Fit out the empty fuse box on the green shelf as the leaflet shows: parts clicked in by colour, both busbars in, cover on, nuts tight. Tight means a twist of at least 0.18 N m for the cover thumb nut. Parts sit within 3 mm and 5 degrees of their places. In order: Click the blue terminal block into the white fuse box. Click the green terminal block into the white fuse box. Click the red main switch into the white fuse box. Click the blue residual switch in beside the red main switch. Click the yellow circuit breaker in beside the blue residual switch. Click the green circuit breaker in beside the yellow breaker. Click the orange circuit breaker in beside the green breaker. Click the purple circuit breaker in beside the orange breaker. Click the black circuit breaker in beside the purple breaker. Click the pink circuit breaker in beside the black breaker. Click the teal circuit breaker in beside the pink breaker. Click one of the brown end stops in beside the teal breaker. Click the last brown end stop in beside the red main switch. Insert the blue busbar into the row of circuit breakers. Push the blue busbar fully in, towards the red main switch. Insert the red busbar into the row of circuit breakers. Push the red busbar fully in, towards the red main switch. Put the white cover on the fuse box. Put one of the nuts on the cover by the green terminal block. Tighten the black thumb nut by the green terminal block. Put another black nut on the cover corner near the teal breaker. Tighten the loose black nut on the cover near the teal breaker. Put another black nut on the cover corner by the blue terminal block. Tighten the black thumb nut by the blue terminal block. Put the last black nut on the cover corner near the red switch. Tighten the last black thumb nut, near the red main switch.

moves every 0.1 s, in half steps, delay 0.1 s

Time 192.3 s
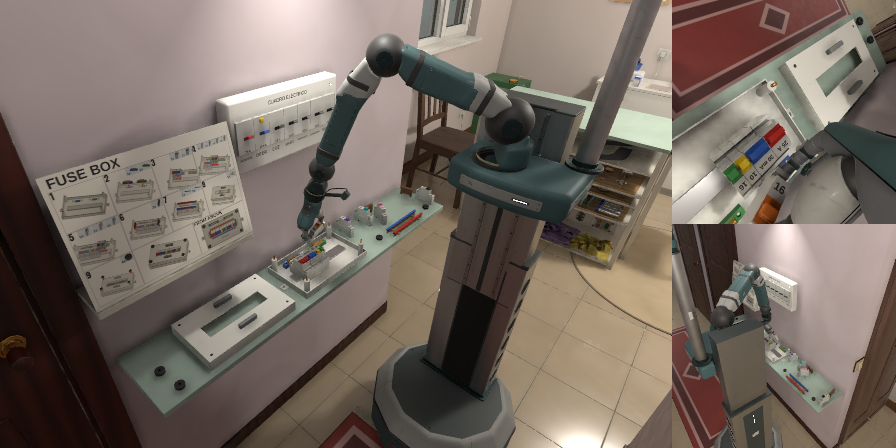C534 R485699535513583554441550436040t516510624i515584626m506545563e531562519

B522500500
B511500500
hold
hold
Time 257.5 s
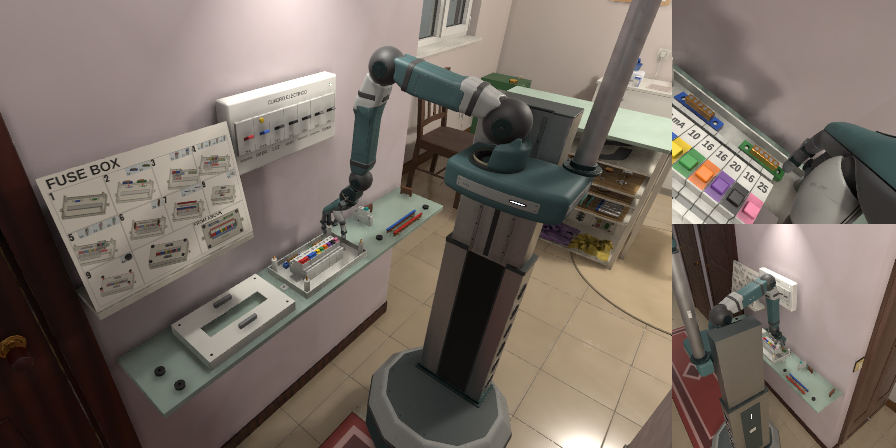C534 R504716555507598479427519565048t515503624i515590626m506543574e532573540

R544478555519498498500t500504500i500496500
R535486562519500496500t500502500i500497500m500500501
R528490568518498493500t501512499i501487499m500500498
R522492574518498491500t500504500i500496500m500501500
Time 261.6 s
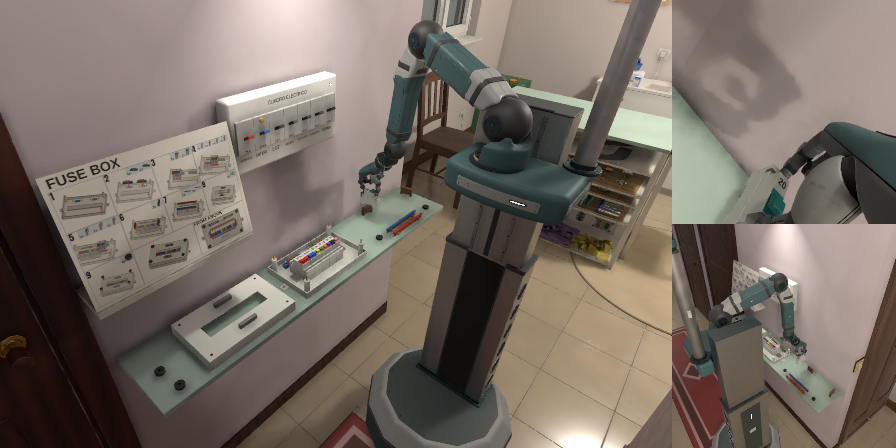C534 R537698601516598512424505565024t515519624i517573625m506543567e559561562

Rm500500497
hold
hold
Ri504477494m500501499 B501500500
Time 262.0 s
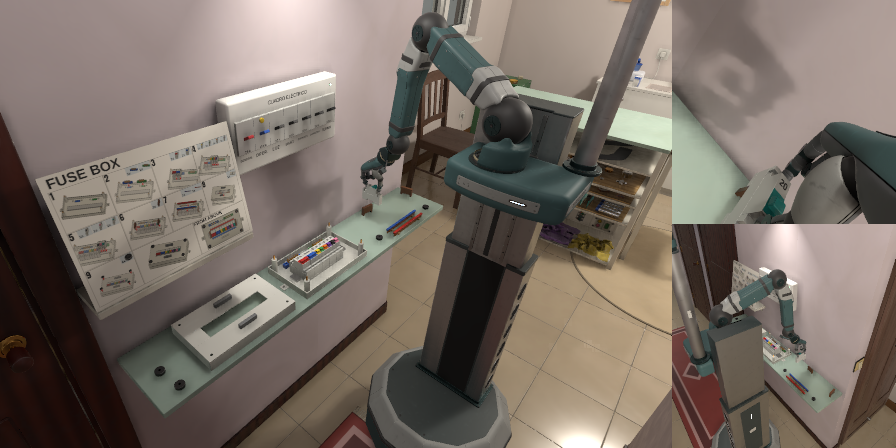C534 R538695601516598511424505565024t516519624i514573625m506544564e561556560

B508500500
B520500500
B535500500
B548500500
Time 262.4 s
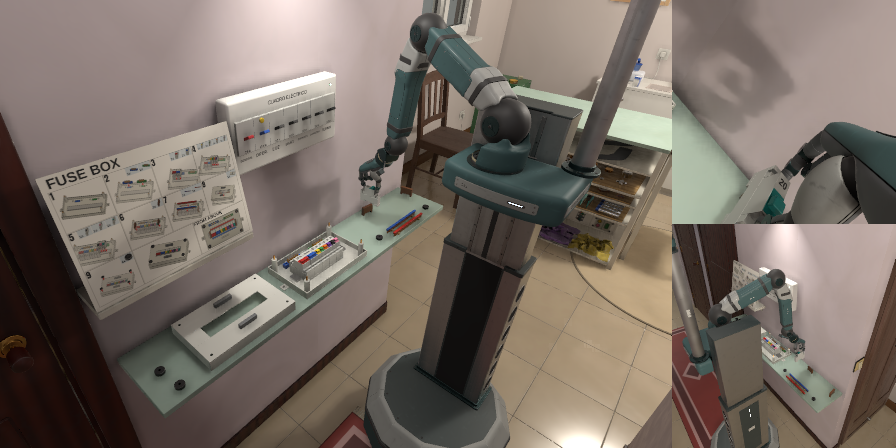C534 R535695597516598511424505565024t516519624i515573625m506544563e558556558

B556500500
B561500500
B561500500
B558500500
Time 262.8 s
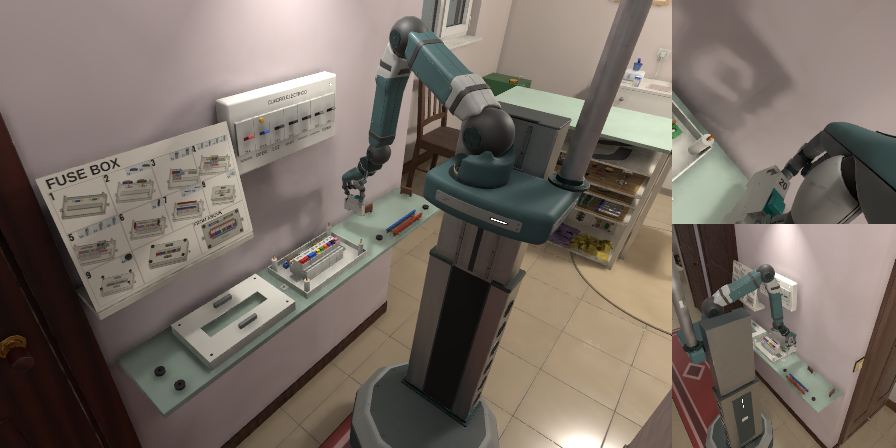C534 R519695579516598511424505565024t516519624i515573625m506544563e543556541

B549500500
B541500500
B526500500
B510500500
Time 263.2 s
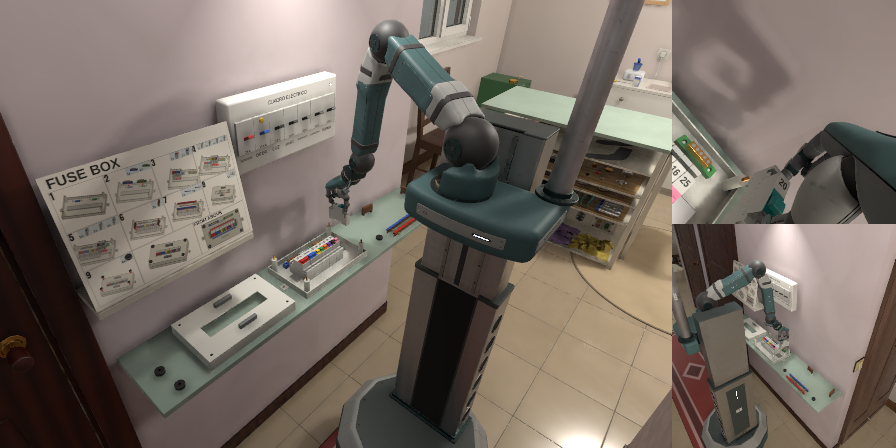C534 R506695564516598511424505565024t516519624i515573625m506544563e529556525

hold
hold
hold
hold
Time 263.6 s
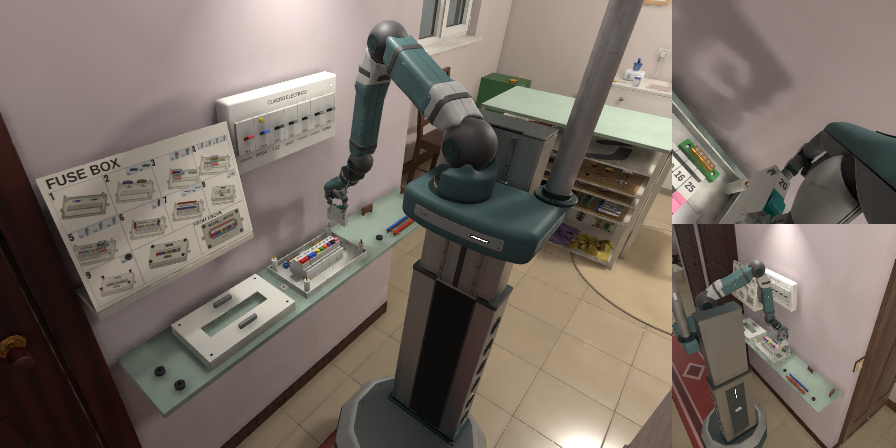C534 R506695564516598511424505565024t516519624i515573625m506544563e528556523

hold
hold
R479528472500502500500
R480556457500504500500
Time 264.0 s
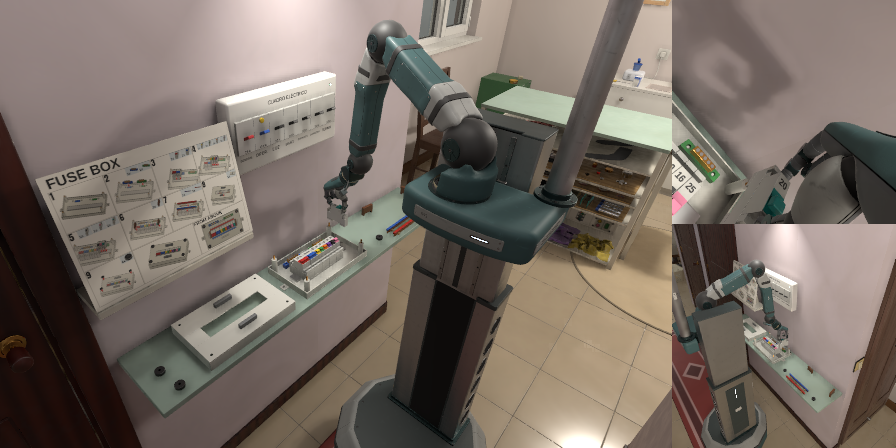C534 R505696563516598511424505565024t516519624i515573625m506544563e528556523

R483568452500504500500
R482566454500504500500
R482556458500504500500
R481542462500502500500
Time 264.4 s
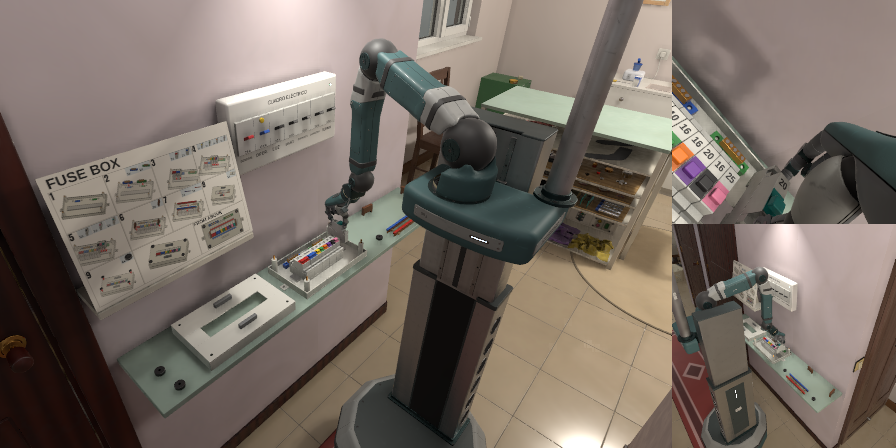C534 R507709557515598509425505566024t516519624i515573625m506544563e524567526

R477524469t500523494
hold
hold
hold
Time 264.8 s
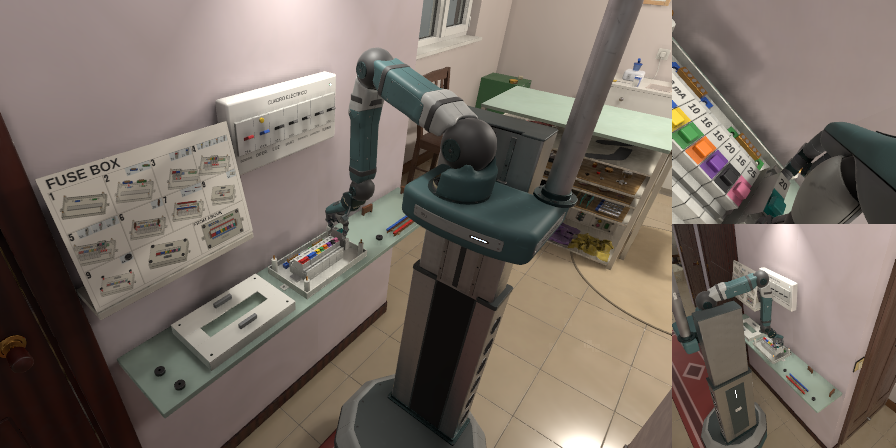C534 R507713555514599509425505566024t514519624i515573625m506544563e523572527

R476508479502502500500
R474516477
R474518477
R474516479
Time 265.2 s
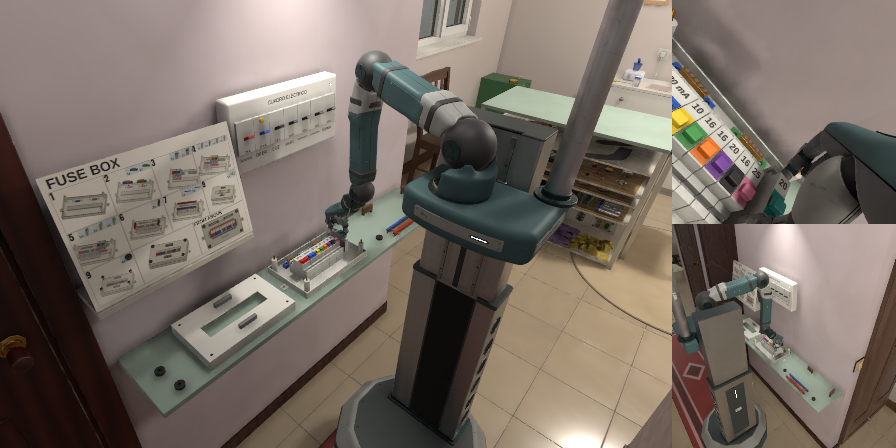C534 R506715554513599509426504567024t514519624i515573625m506544563e522574527

R474514479t503523495
R476514479
R477514481
R477514483
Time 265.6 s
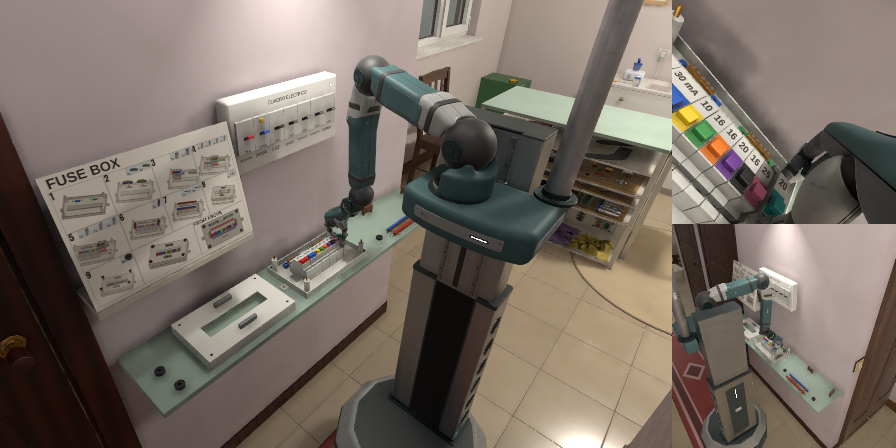C534 R506718553513599509425504566025t515519624i515573625m506544563e521577528

R477516483
R477518481
R477518481
R477522481500502498500
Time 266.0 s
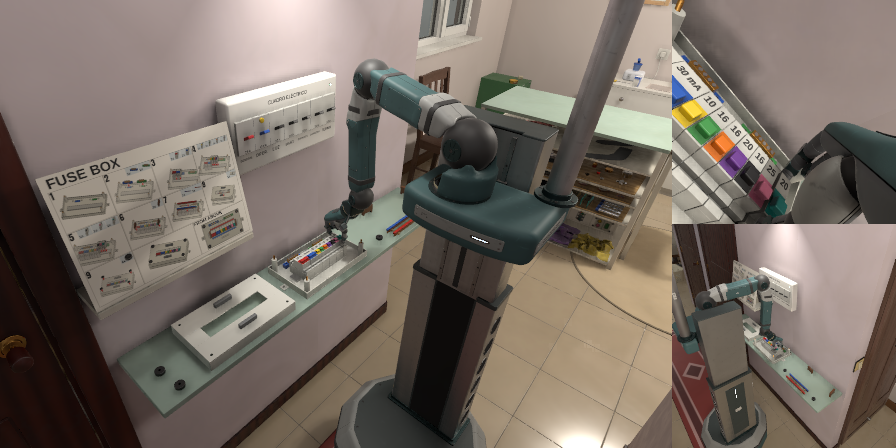C534 R506720553513599509425503567025t514519624i515573625m506544563e521579528

hold
hold
hold
R479512484
R479508484
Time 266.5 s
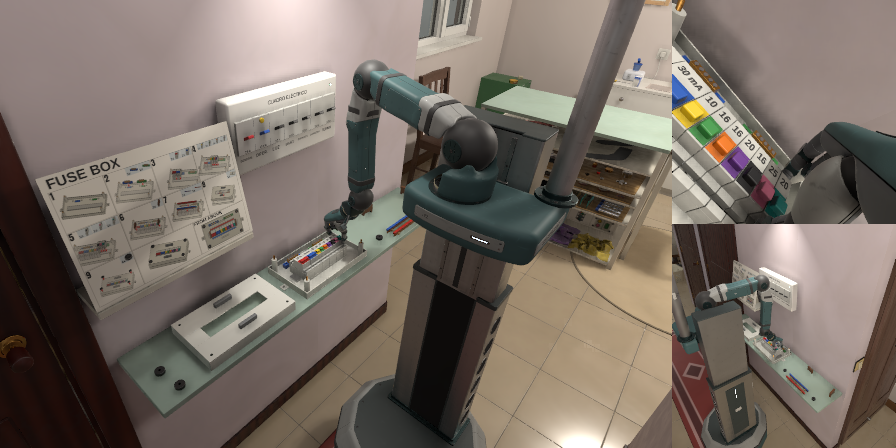C534 R505721553513599509426503567025t515519624i515572625m506544563e521580528

R479504484
R479500482
R479500482
R479498484
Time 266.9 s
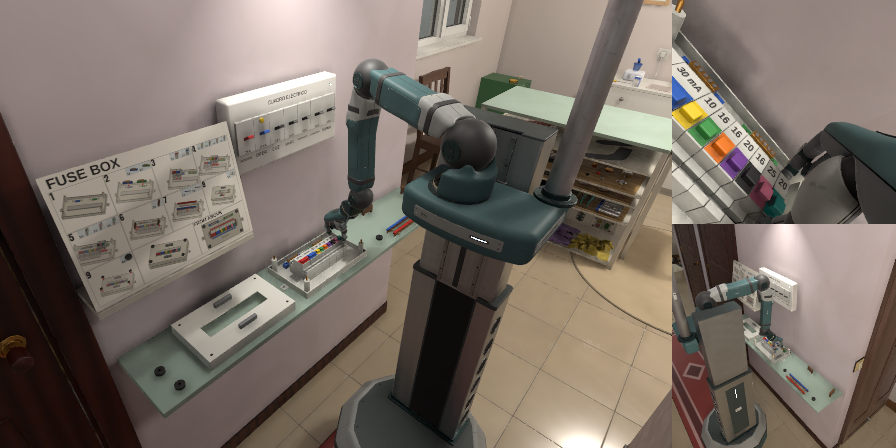C534 R505720553513599509426504567025t515519624i515573625m506544563e521579528

R479496484
R479496484
R479494484
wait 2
R479498484t501518496i502482496
R479500484t500506499i500494499
Rt500499500i500501500
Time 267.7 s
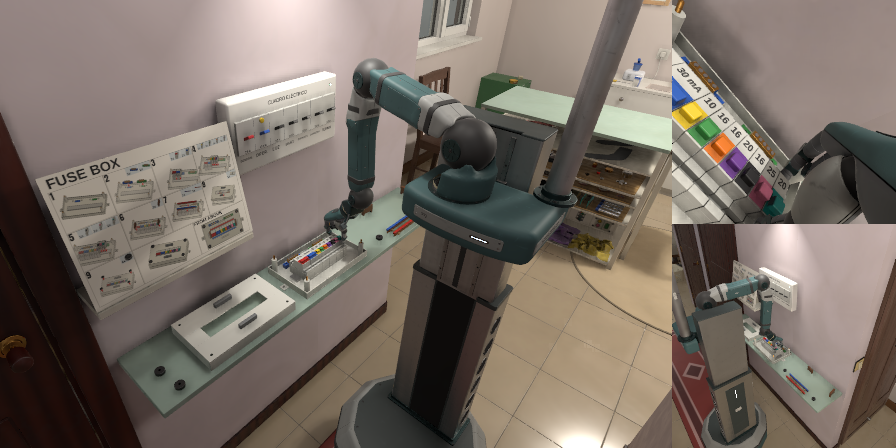C534 R506720553513599509426504567025t515519624i516573625m506544563e521579528

R477496483t500497500i500503500
R474476479t500496500i500505500
R470458474500500500500t500492500i500509500m500499505
R472468474t500494500i500507500m500500506
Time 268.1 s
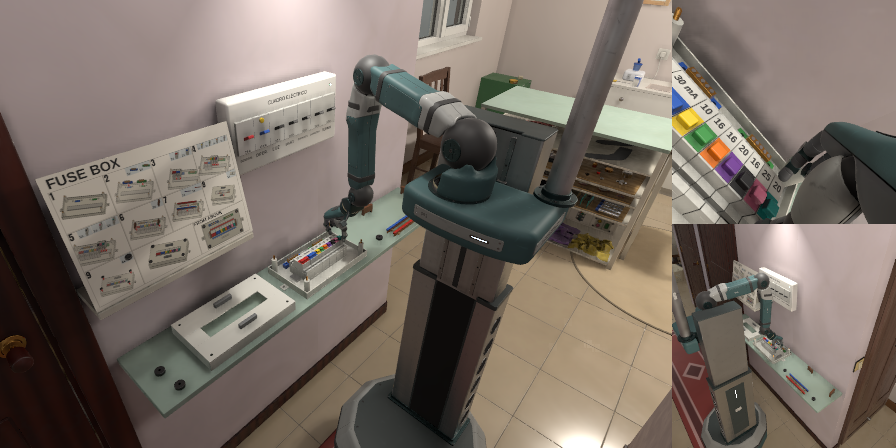C534 R505716553512599509425503567031t515515625i515577625m506544563e521576527

Rt500497500m500500506
R477502481m500500506
Rm500499505
R472500478t500497500i500503500
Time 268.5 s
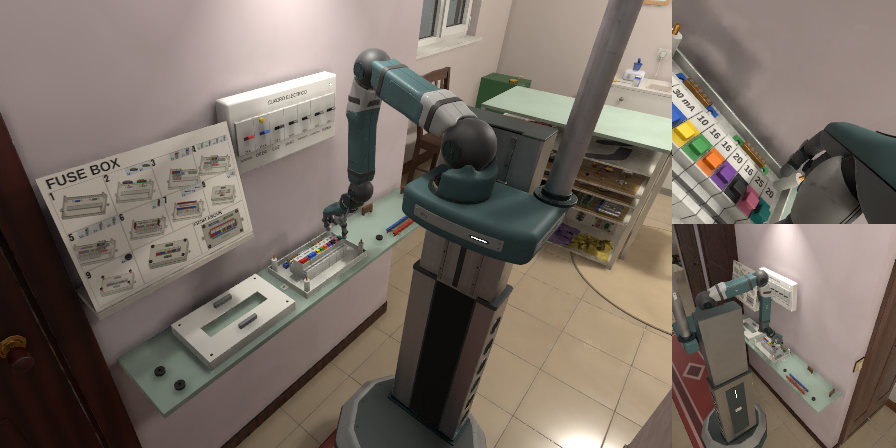C534 R504713552512599509425503566038t515510625i515583625m506544572e521572526

R452490454500498502500
R428480429497494504500
R414480418497492506500
R410488415497490506500
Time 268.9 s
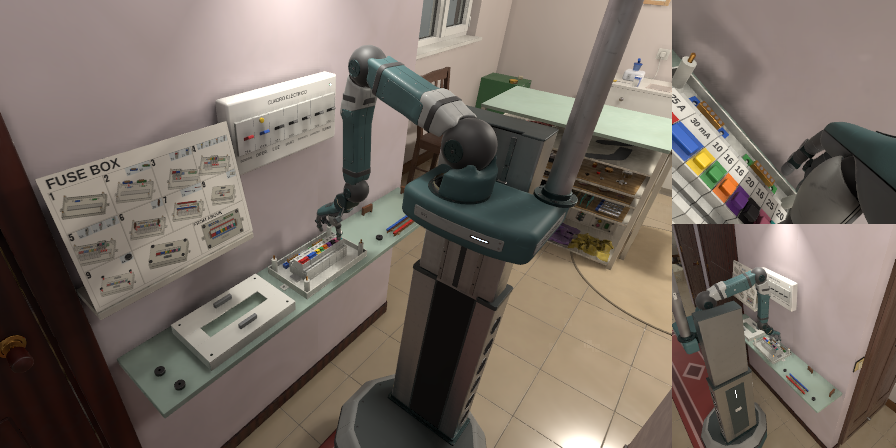C534 R497710545509599507423502563042t515508625i515586625m506543574e517570522

R406492415497490507500
R405496412497492507500
R405500412495492507500
R409502413495492507500
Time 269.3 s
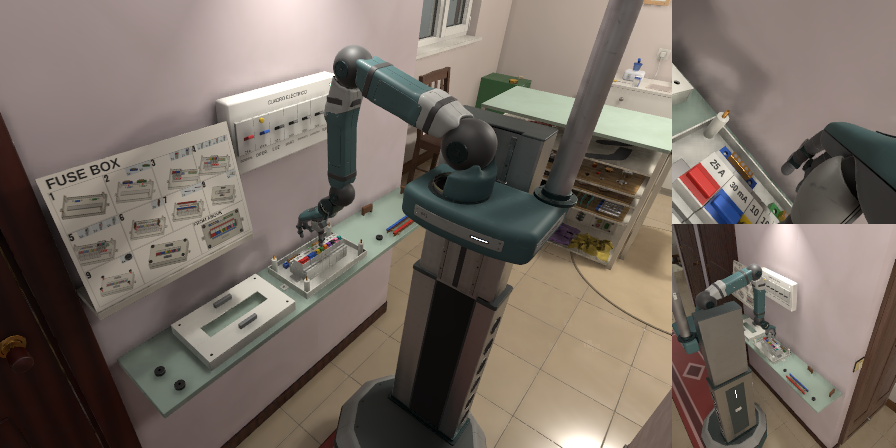C534 R482708533503600504418500557042t515507625i515586625m506543574e508569512

R414504416497494507500
R423506422497494507500
R446506441
hold
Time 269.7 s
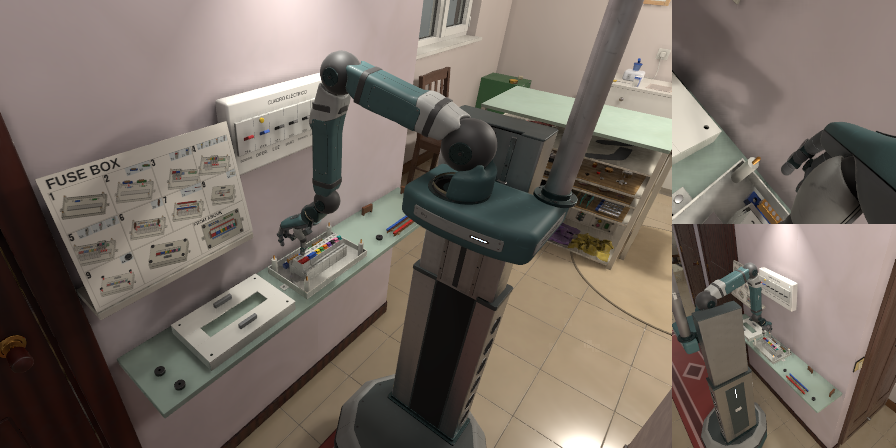C534 R468709522497600500415497553042t515507625i515586625m506543574e500570503

R483502472
hold
hold
B497500500
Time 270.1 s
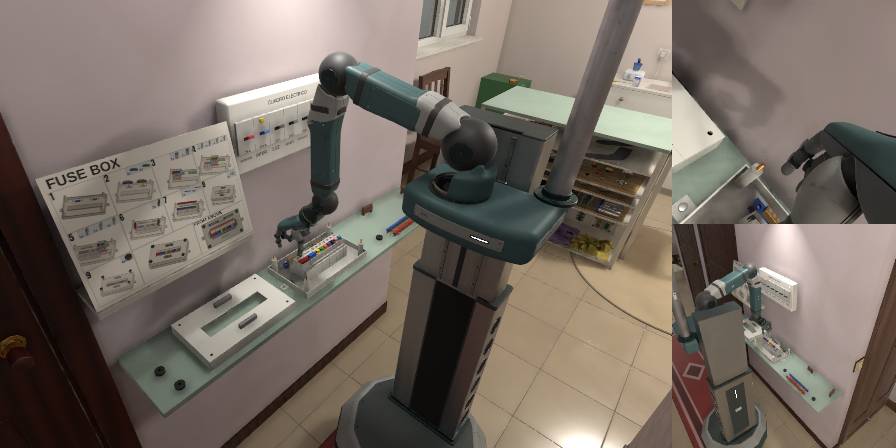C534 R468709521497600500415497553042t515507625i515586625m506543574e499571502

B492500500
B485500500
B479500500
B472500500
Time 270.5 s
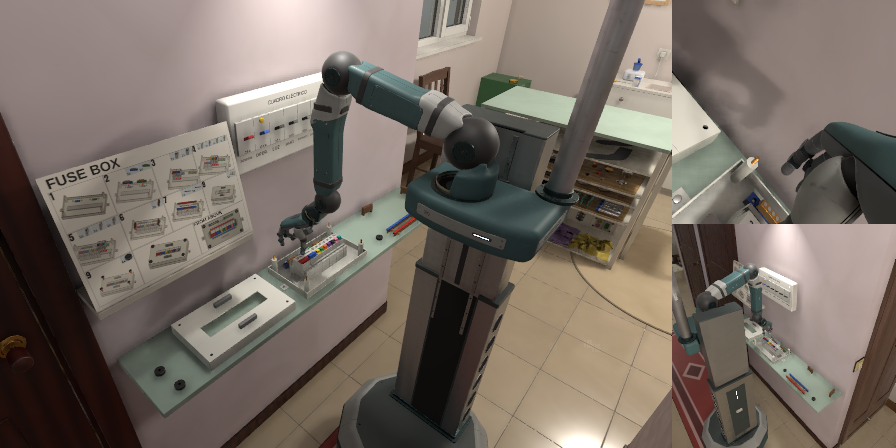C534 R471709524497600500415497553042t515507625i515586625m506543574e501571504

R485502475 B466500500
B461500500
B457500499
B453500499
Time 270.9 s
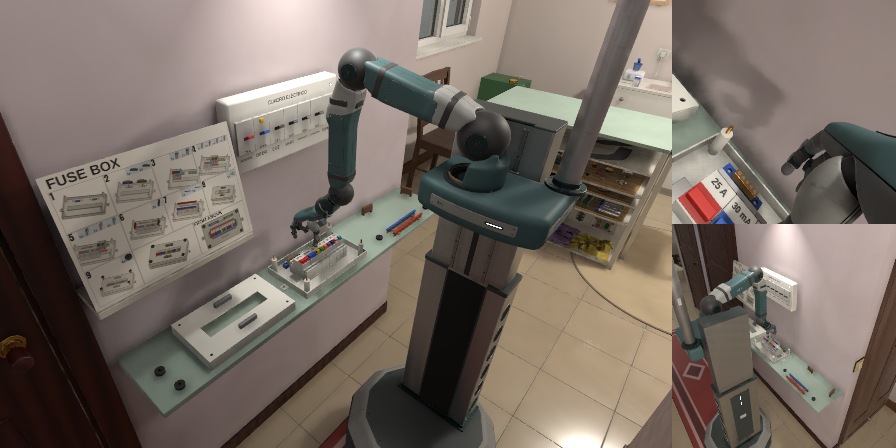C534 R481709536497600500415497553042t515507625i515586625m506543574e511571515

B446500500
B441500500
B437500499
B434500499
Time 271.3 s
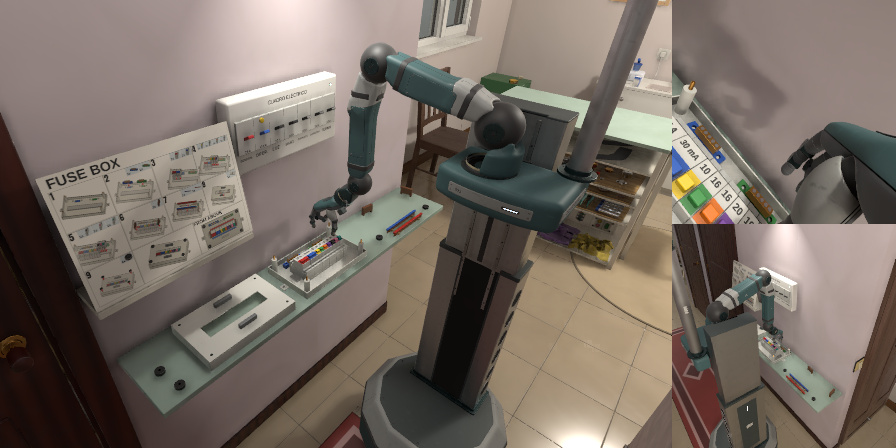C534 R496709553497600500415497553042t515507625i515586625m506543574e525571531

B430500500
B428500500
B428500500
B426500500
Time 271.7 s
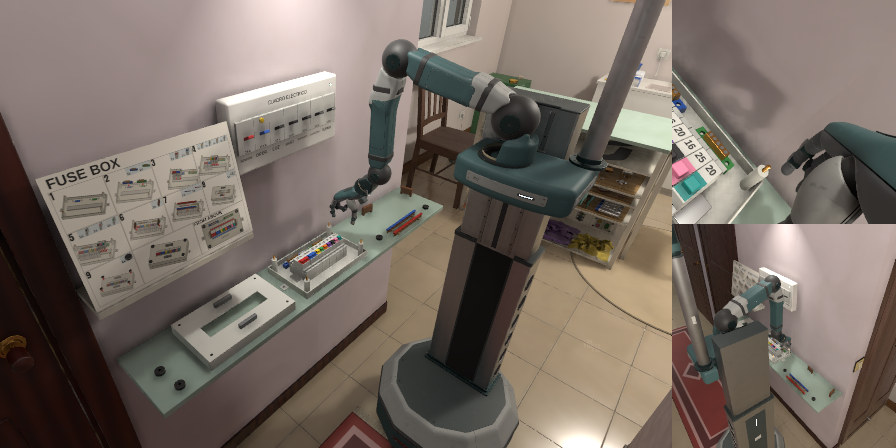C534 R512710571498600501415497553042t515507625i515586625m506543574e545570553

B424500499
B423500499
B424500499
B426500500
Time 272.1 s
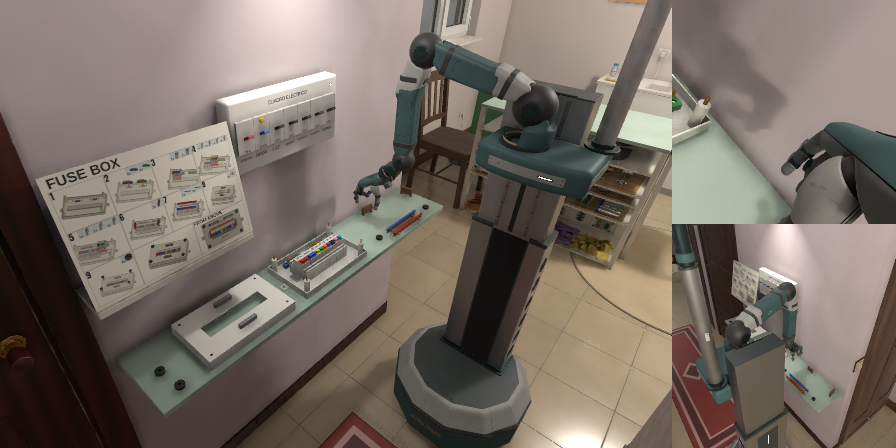C534 R535709596497600501415497553042t515507625i515586625m506543574e566570577

B428500500
B429500500
B431500499
B434500499
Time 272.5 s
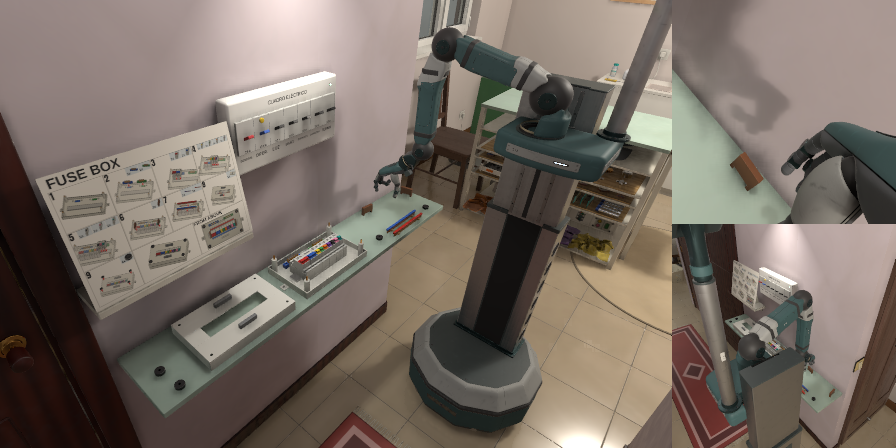C534 R556709619497600501416497553042t515507625i515586625m506543574e587570600

B438500500
B441500500
B445500500
B450500499
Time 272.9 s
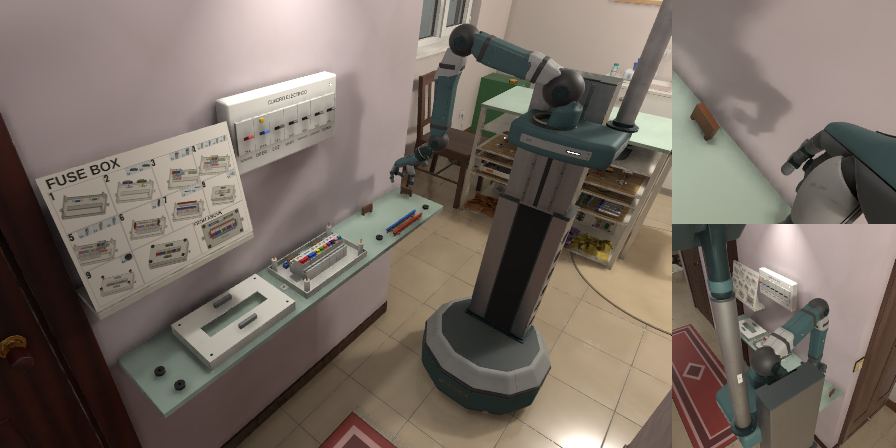C534 R573709639497600501416497554042t515507625i515586625m506543574e604570620

B456500500
B461500500
B466500500
B472500499
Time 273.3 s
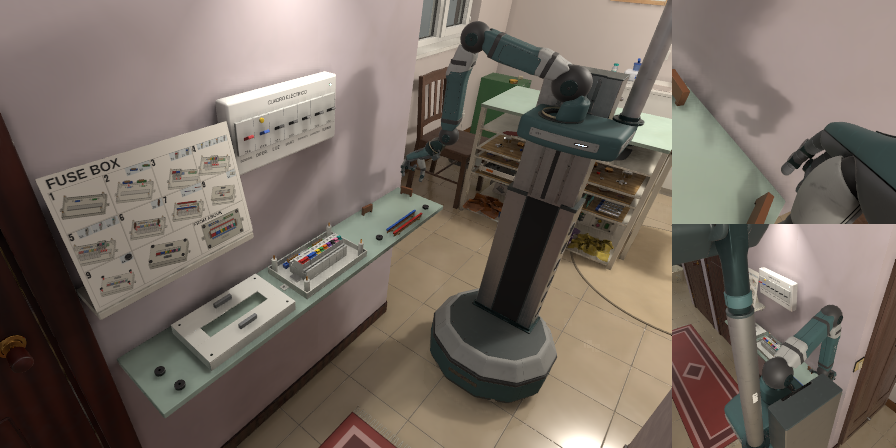C534 R585709652497600501416497554042t515507625i515586625m506543574e617570635

B478500500
B484500500
B491500500
hold
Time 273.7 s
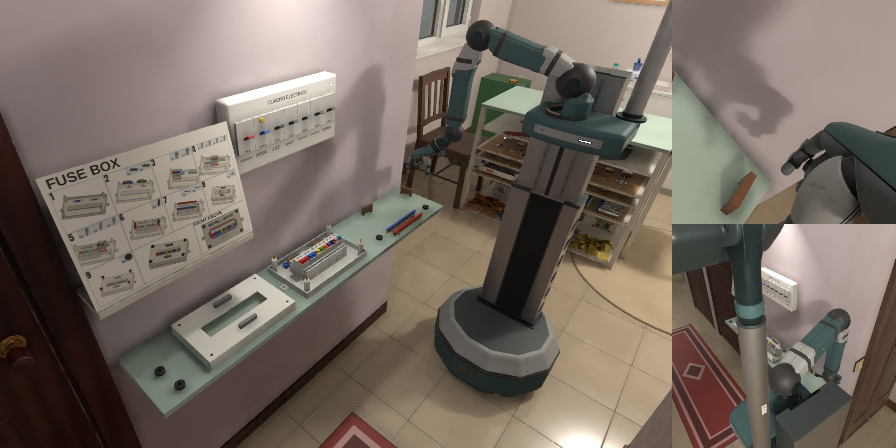C534 R591709659497600501416497554042t515507625i515586625m506543574e624570642

hold
R485520501
R471538505500498500500
R464552505498498500500
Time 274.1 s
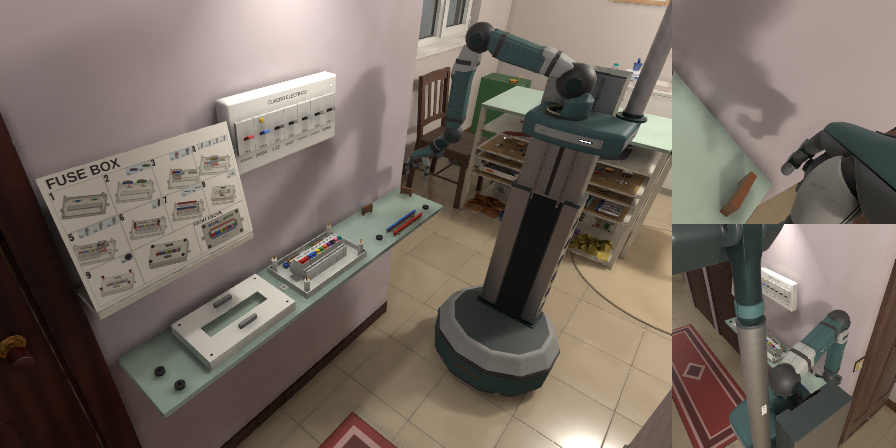C534 R589712659497600501416497553042t515507625i515586625m506543574e624571643

R465554503
R475550501500498500500
R485542501
R494534501
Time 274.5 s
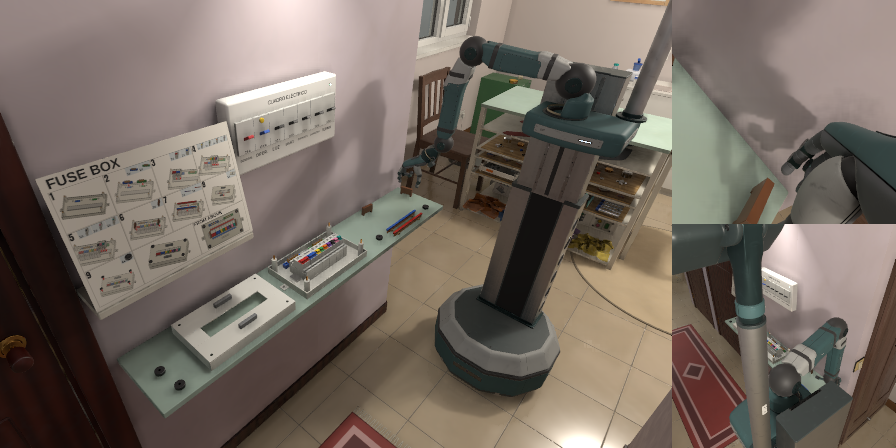C534 R583723660498600500415498552042t515507625i515586625m506543574e621582643

R498526500
R500516500
hold
hold
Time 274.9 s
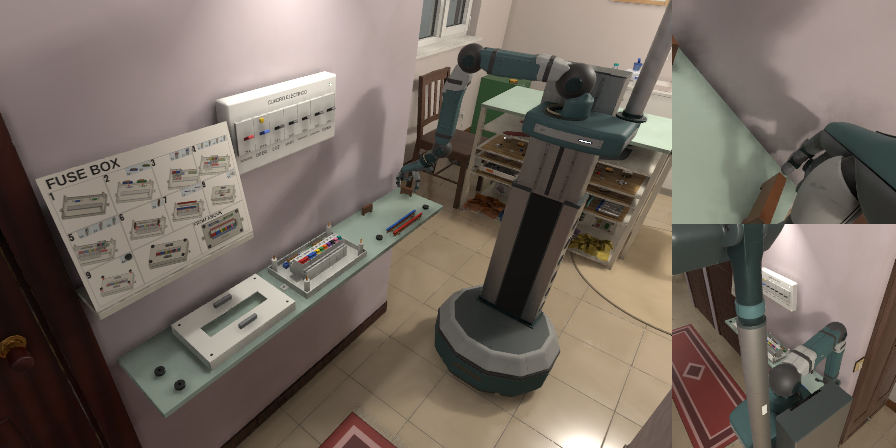C534 R582728660497600500415498552042t515507625i515586625m506543574e620588643

hold
R500498502t500504500i500495500
hold
Rt500504500i500495500
Rt500503500i500495500
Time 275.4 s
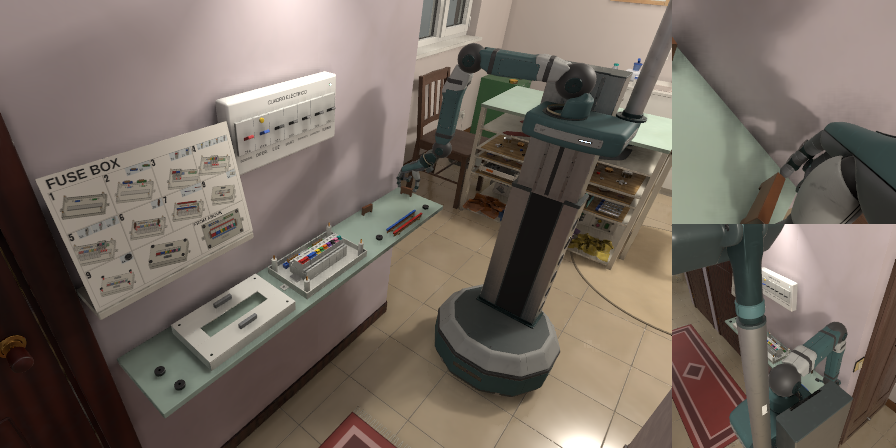C534 R582727661497600500415498552037t515510625i515582625m506543574e620588643

Rt500503500i500495500
Rt500503500i500495500
Rt500504500i500498500
R502496500t500507499i500493499
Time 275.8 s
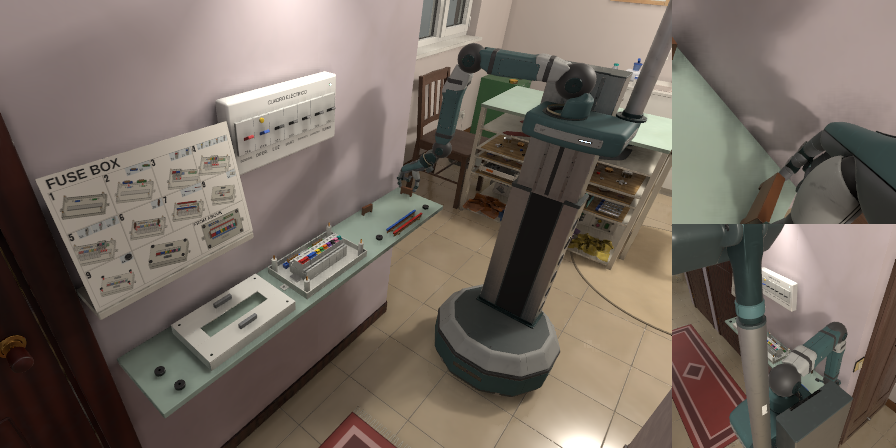C534 R582727661497600500415498552033t515513625i515577626m506543574e620588643

R502482500t501516498i501484497m500500497
R504464503t502522496i503477495
R515446507500502500500i503478495m500500497
R530434516500504500500t502524495i503476494m500500497
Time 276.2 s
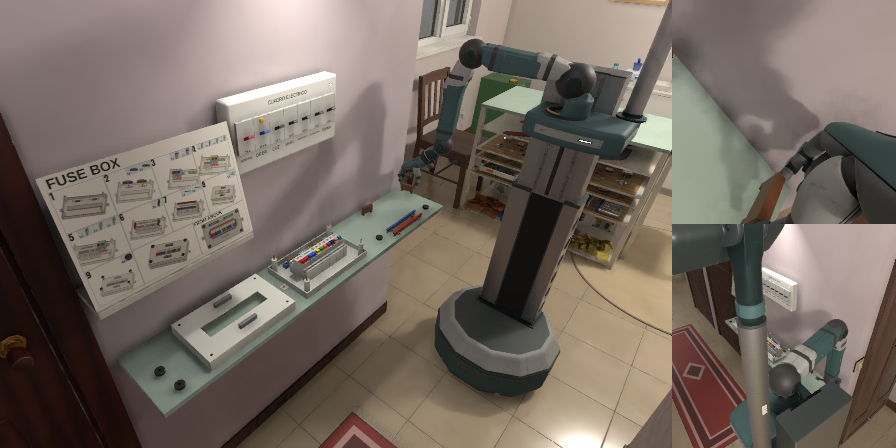C534 R583722661497600500415498552030t515515624i516576625m506543571e621584643

R543426522500508498500m500500497
R548424526500510498500m500500497
R548426524500510498500
R545436521502508498500m500500497
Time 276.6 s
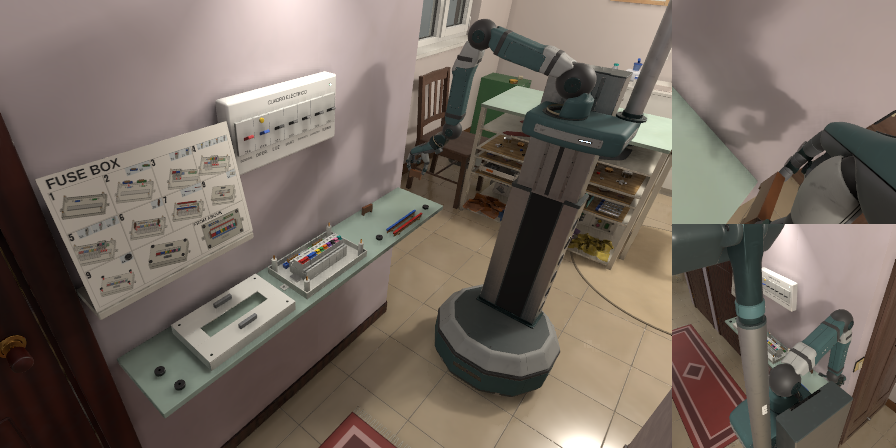C534 R592707665498600501418498557029t515515624i516576625m506543568e626569645

R528462516
R511488508500502500500
Rm500501498
hold
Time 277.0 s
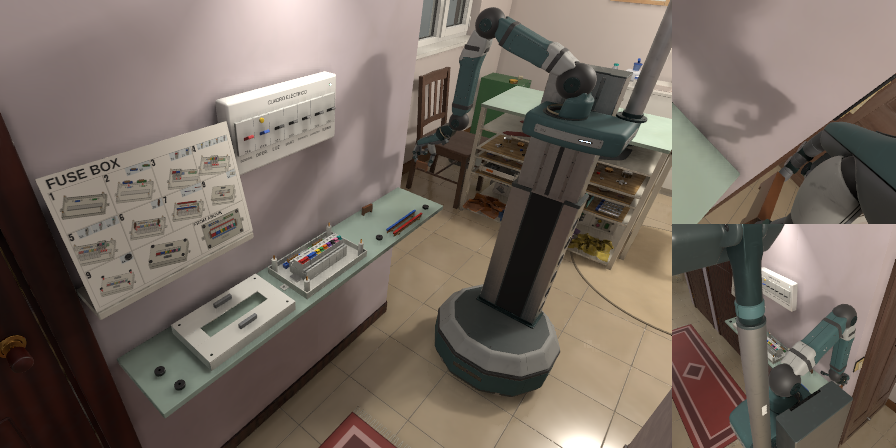C534 R597700668498600502420497560029t515515624i516576625m506543565e631560647

hold
hold
hold
R502500500
hold
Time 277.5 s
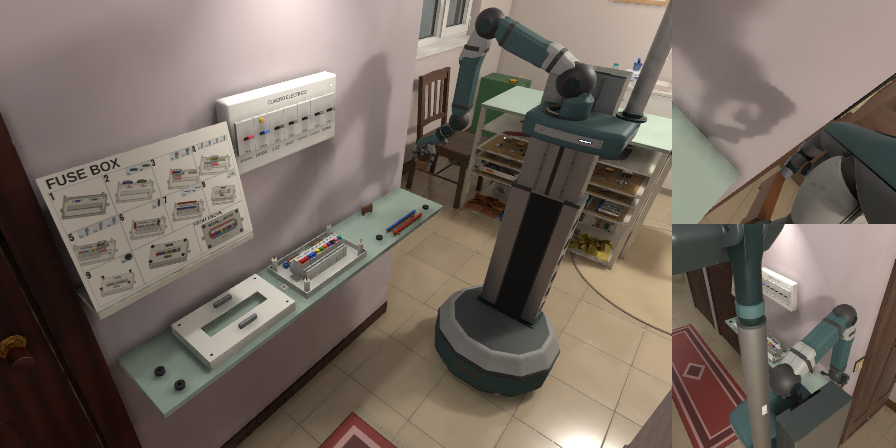C534 R597700668498600502420497560030t515515624i516576625m506544564e631560647

R500500500500500500500
R500500500
hold
B501500500
B506500500
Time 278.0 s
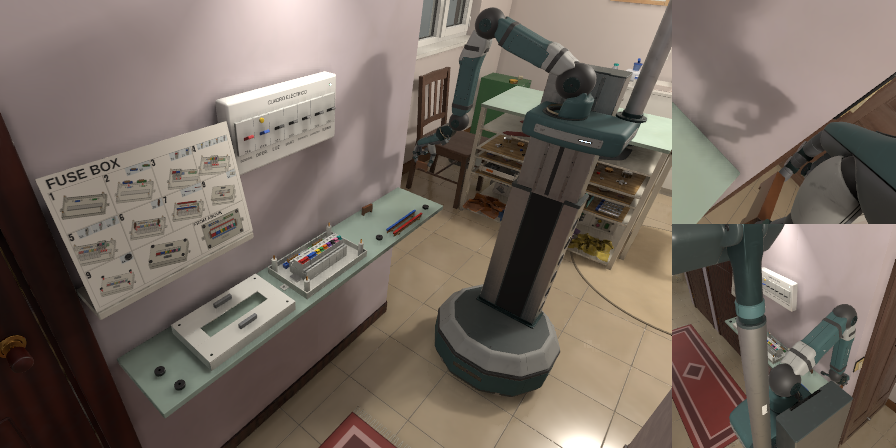C534 R597700668498600502420497560030t515515624i516576625m506544564e631561647

B513500500
B521500500
B529500500
B536500500
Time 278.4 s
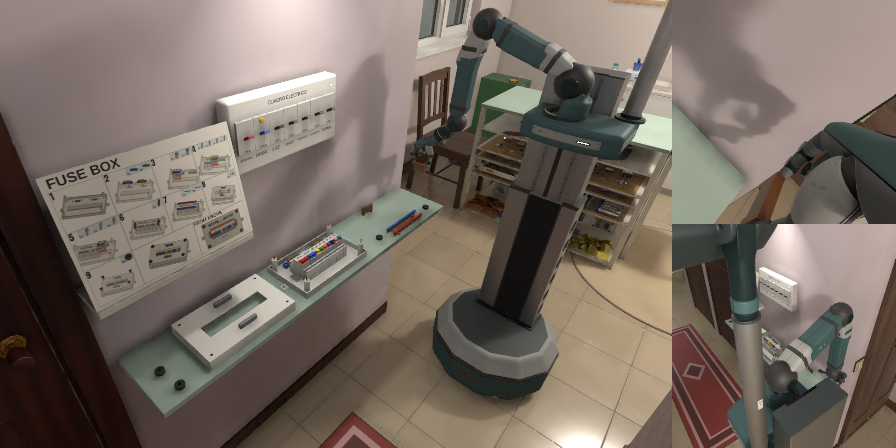C534 R593700663498600502420497560030t515515624i516576625m506544564e628560643

B542500500
B548500500
B553500500
B558500500
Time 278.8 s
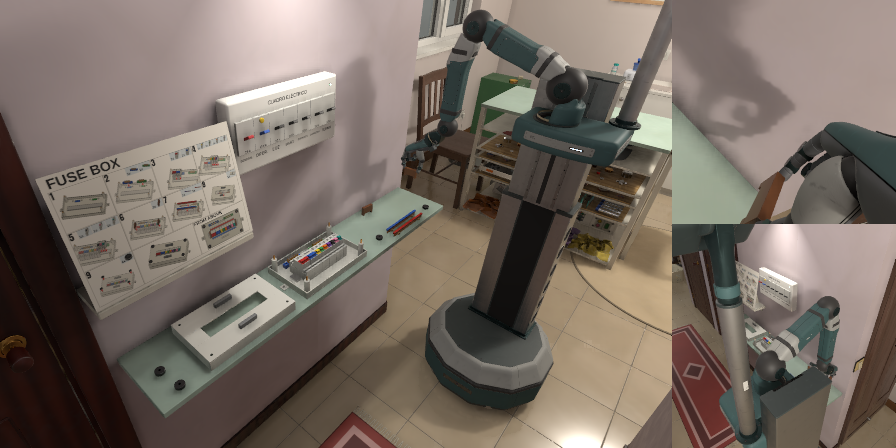C534 R580700649498600502420497560030t515515624i516576625m506544564e616560630

B563500500
B567500501
B570500501
B571500500
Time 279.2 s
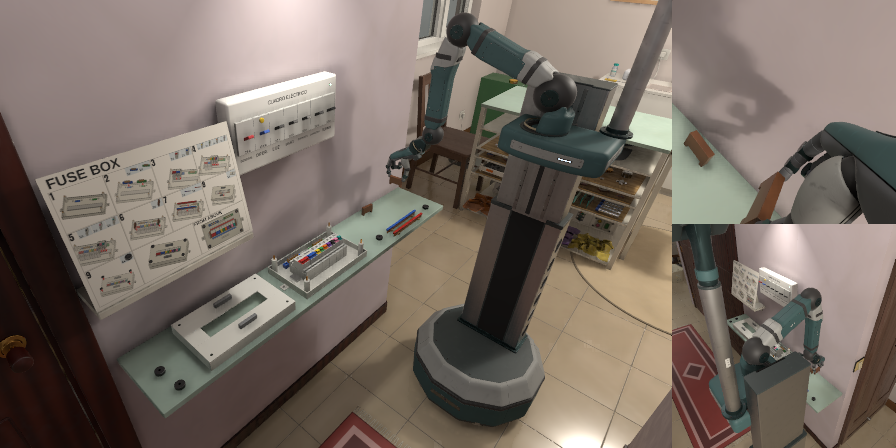C534 R562700629498600502420497560030t515515624i516576625m506544564e599560611

B573500500
B574500500
B574500500
B573500500
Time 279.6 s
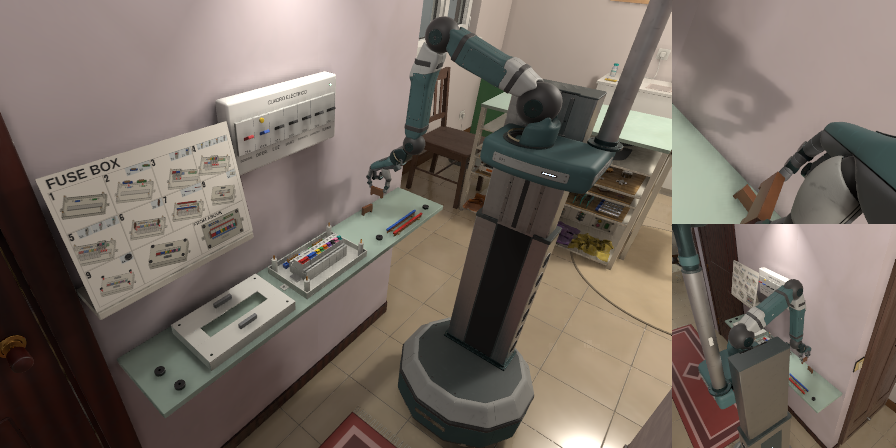C534 R541700606498600502420497560030t515515624i516576625m506544564e578560588

B571500501
B569500501
B567500500
B562500500
